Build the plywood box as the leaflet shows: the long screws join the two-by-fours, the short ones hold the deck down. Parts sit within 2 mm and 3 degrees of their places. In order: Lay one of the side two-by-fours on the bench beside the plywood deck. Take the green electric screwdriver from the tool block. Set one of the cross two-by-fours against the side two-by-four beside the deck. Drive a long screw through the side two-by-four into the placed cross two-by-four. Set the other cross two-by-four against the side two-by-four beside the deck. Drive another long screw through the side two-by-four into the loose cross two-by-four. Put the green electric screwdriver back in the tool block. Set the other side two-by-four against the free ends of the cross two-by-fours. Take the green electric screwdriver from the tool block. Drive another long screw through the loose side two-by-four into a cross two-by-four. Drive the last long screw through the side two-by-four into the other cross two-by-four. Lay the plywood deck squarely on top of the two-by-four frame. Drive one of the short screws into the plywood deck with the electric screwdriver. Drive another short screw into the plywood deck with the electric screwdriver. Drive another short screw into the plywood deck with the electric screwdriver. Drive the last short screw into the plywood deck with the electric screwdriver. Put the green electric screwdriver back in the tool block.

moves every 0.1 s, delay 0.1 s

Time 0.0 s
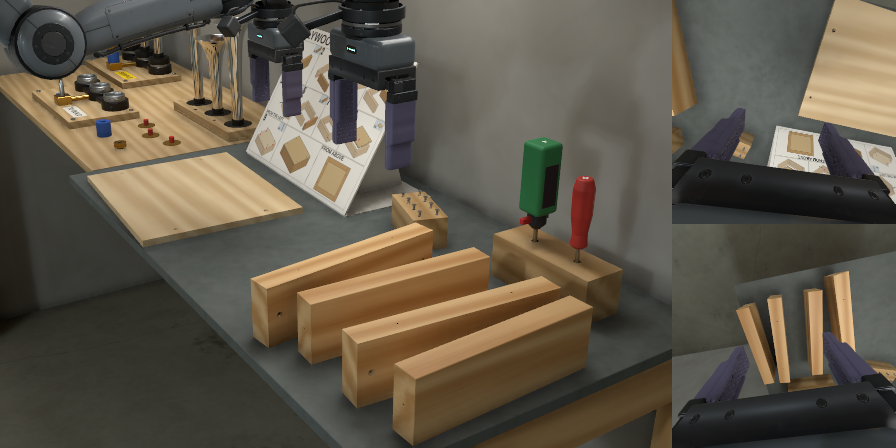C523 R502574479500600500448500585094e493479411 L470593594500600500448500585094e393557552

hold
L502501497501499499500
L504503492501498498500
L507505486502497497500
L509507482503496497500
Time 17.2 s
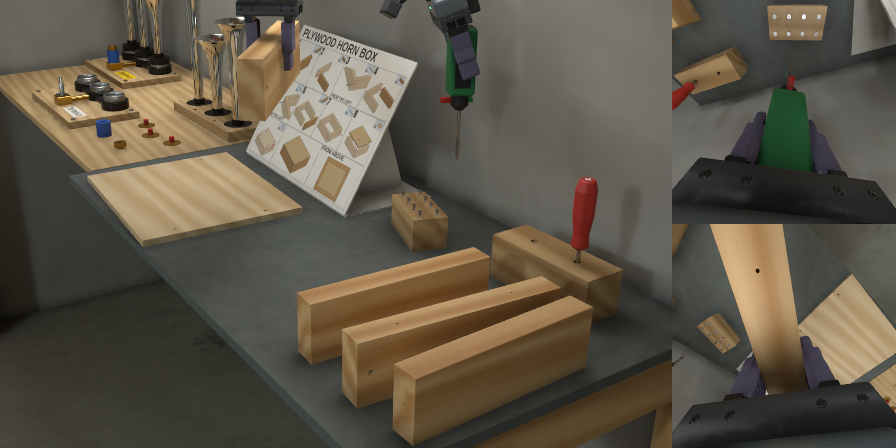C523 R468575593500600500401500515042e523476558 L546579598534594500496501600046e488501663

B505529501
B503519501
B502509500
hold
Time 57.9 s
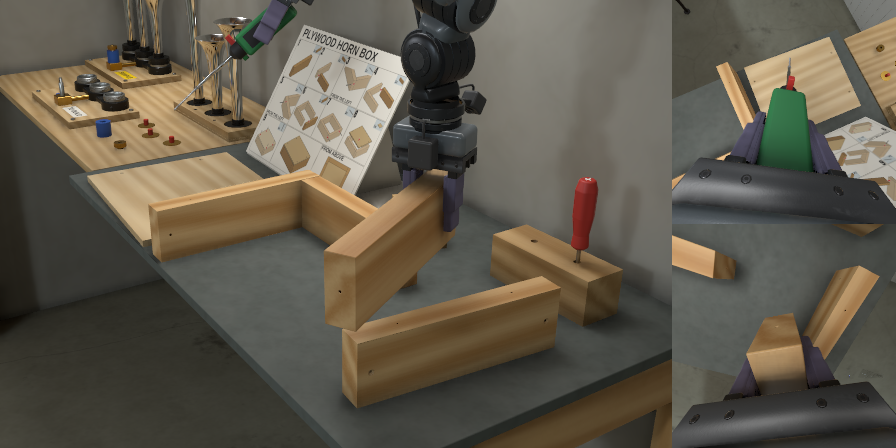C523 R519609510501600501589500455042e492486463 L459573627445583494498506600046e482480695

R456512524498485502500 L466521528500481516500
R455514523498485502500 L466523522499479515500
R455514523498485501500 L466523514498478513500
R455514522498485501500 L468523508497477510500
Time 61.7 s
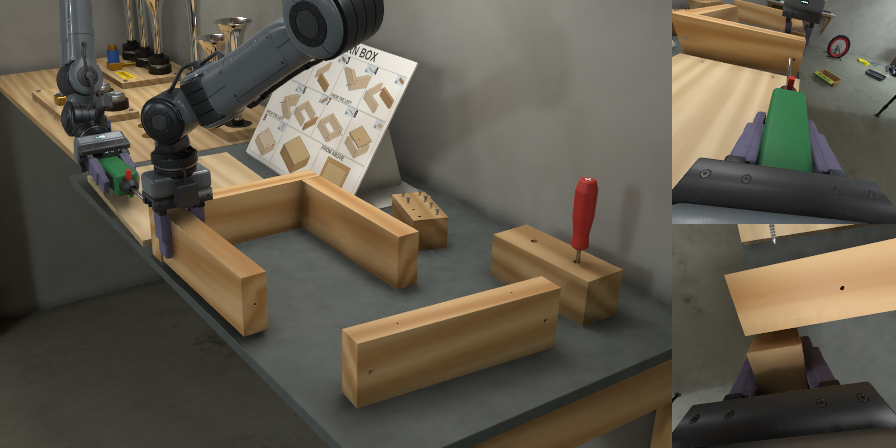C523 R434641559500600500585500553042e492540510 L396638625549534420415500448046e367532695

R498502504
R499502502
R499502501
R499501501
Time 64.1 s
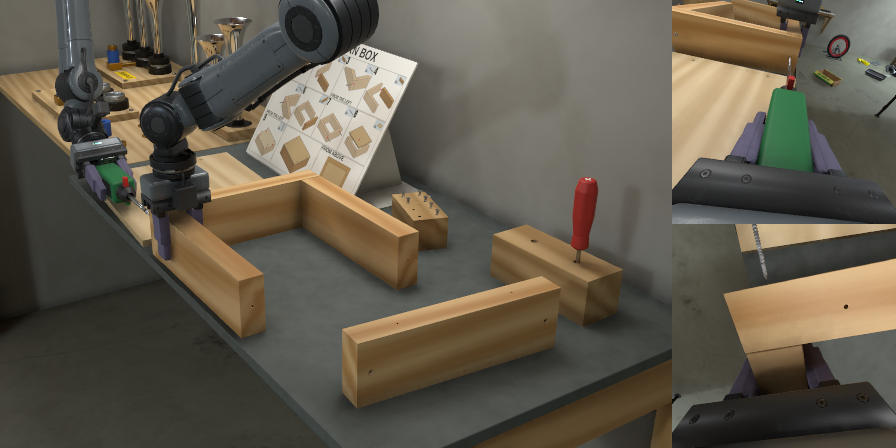C523 R433642561500600500585500553042e491541512 L396640620549534420415500448046e366534690

L503499494e498503496
L504500493e499504495
L506501492e500504494
L506501491e500504494
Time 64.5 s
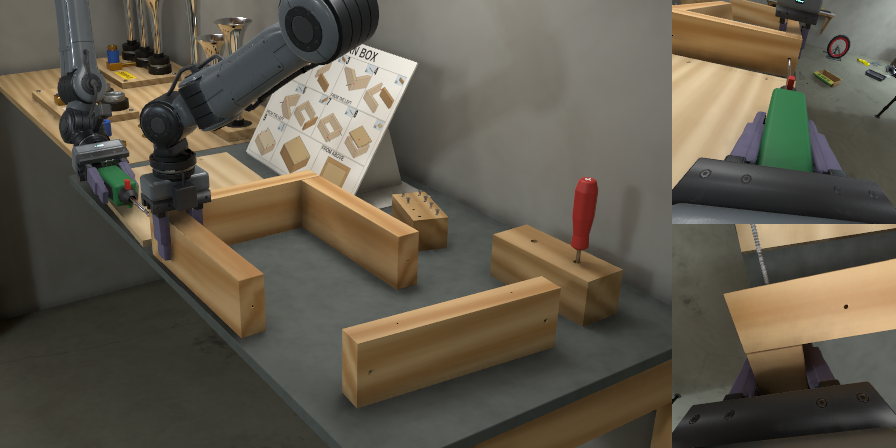C523 R433642561500600500585500553042e491541512 L398640617549534420415500448046e365535688

L506501491e501505495
L505501493e500504494
L505500493e499503494
L504499493e498503494
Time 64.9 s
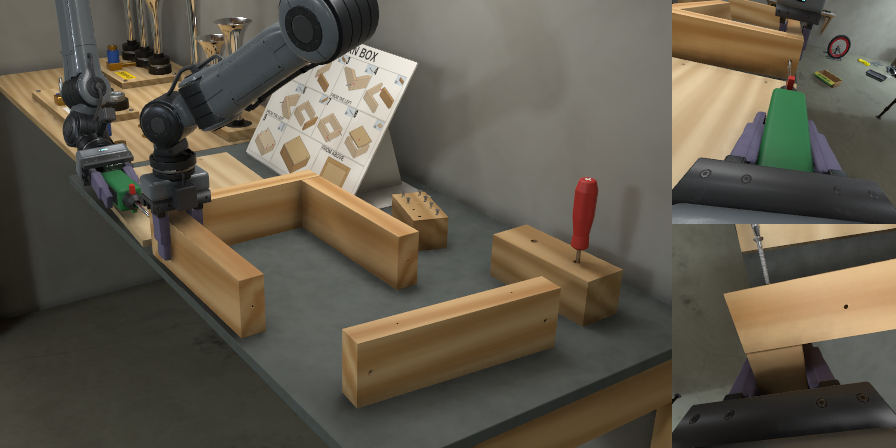C523 R433642561500600500585500553042e491541512 L400641613549534420415500448046e365537685

L504499493e499502495
R499499500 L503499494e500503497
R499499501 L503499495e499502496
R498500502 L503499497e499502496
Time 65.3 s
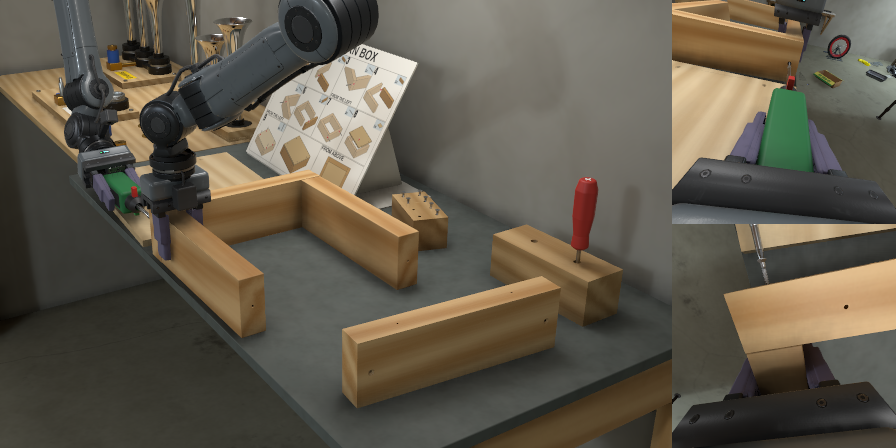C523 R433642561500600500585500553042e491542512 L401641611549534420415500448046e365537684

R498500503 L503499496
R497500503 L503499494
R497500504 L504499494
R497500505499501500500 L505499493499500499500
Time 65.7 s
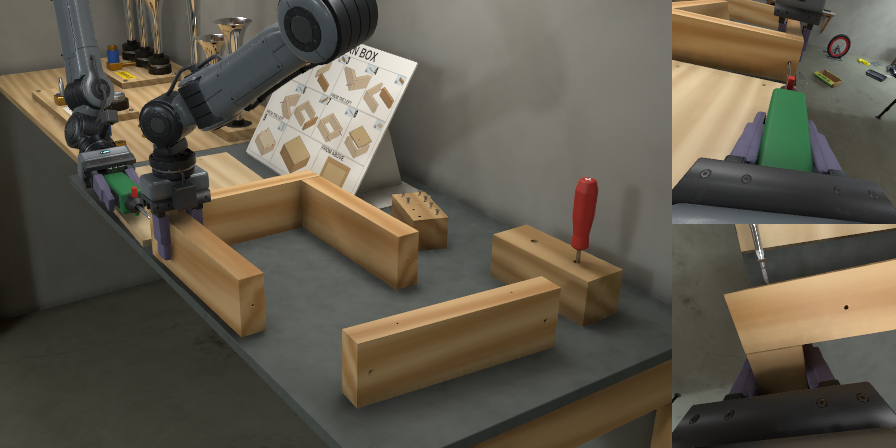C523 R433642561501600499585500553042e491542512 L401641611549535420415500448046e364537683

R496500505 L506498492
R496500506 L506498491
L506498490
R495500507 L507498489
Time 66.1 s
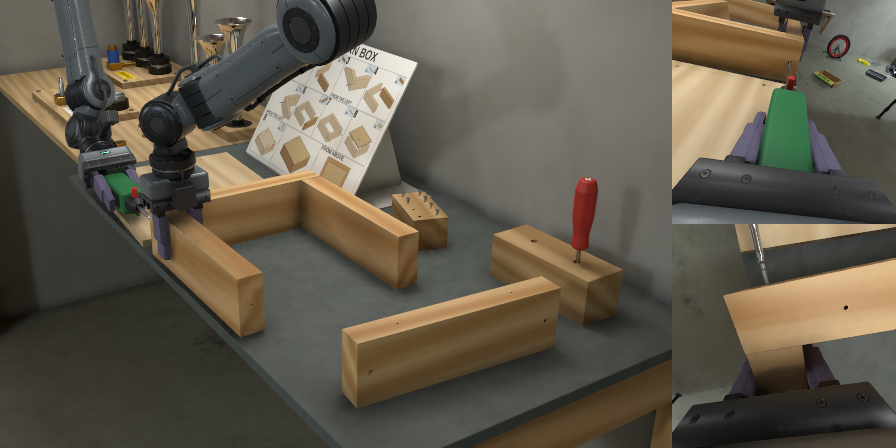C523 R432642561501600499585500552042e491542512 L401641611549534420415500448046e365537683

R495500508 L508498489
L508498488
hold
R494500508
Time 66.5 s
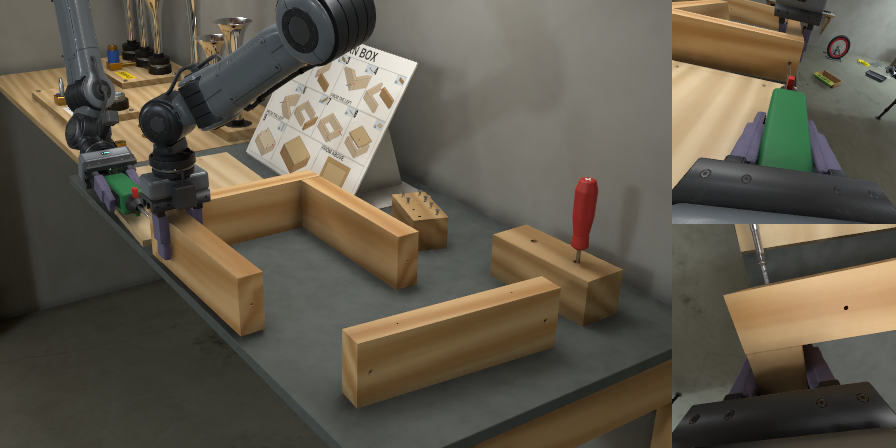C523 R432642561501600499585500552042e490542512 L402641611549534420415500448046e365538683

L507498488
L507498488
L507498488
hold
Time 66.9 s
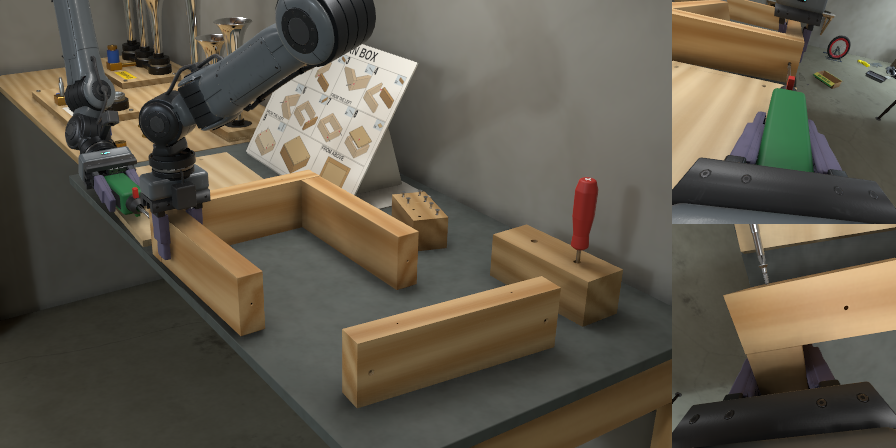C523 R432642561501600499585500552042e490542512 L402641610549534420415500448046e365538683

hold
L507498489
L507498489
L507498489
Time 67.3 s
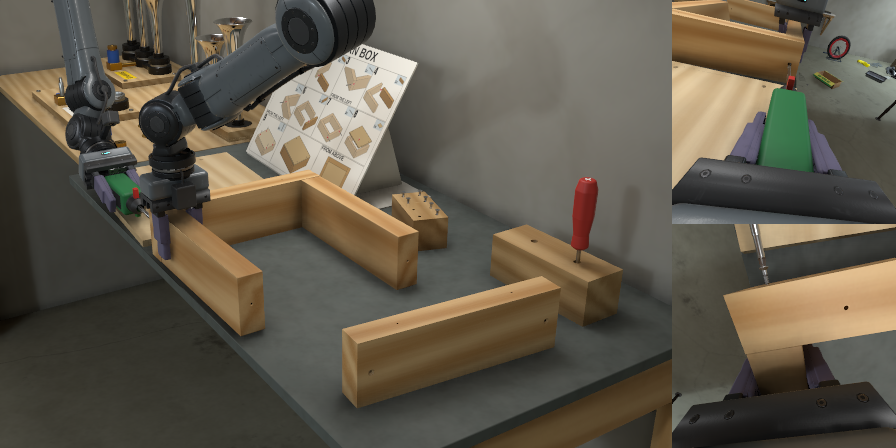C523 R432642561501600499585500552042e490542512 L402641610549534420415499448046e365538683

hold
L507498489
hold
hold
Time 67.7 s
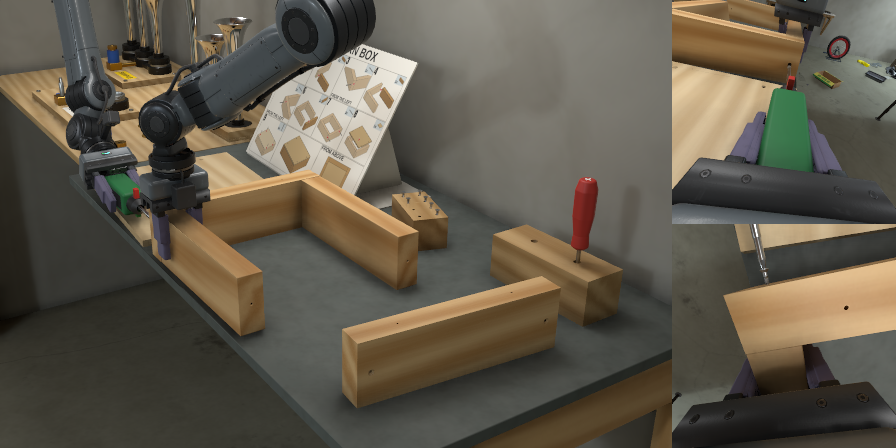C523 R432642561501600499585500552042e490542512 L402641610549534420415499448046e365538682

L507498489
hold
hold
hold
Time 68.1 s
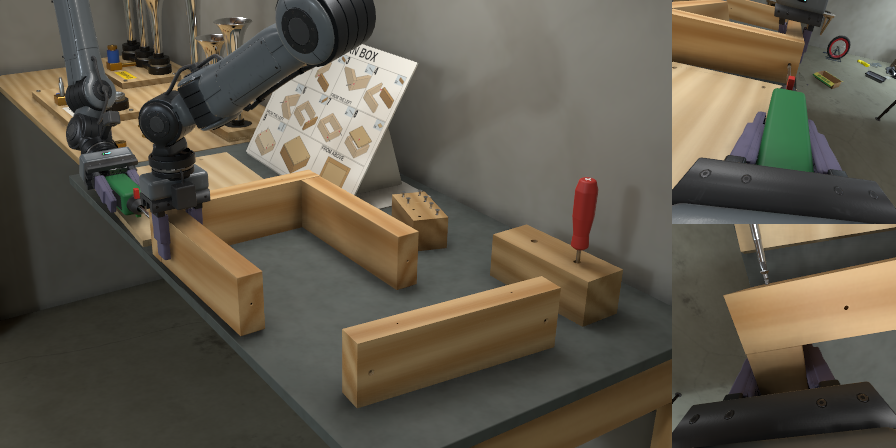C523 R432642561501600499585500552042e490542512 L402641610549534420415499448046e365538682

hold
hold
L506499490
hold
